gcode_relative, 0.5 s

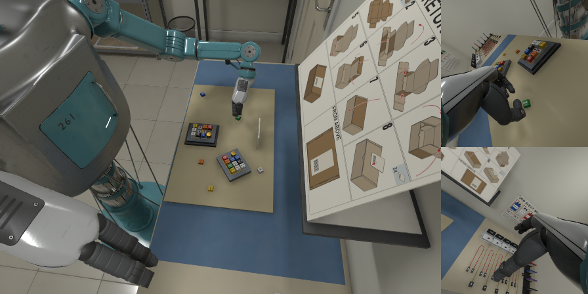R 472 -287 529, 0 0 -100, 100 0 0, 96, tips 15 -12 123, 21 106 124, 4 106 125. L 452 356 54, 0 -1 -100, -5 100 -1, 10, tips 18 -29 106, 18 -64 108, 6 -43 74. Base. Camera 628 -307 818, -20 52 -83, 95 32 -3

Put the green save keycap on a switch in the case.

T2 G91 G1 X0.1 Y-0.4 Z-1.7 A-0.2 B0.0 C-3.3 S9.3
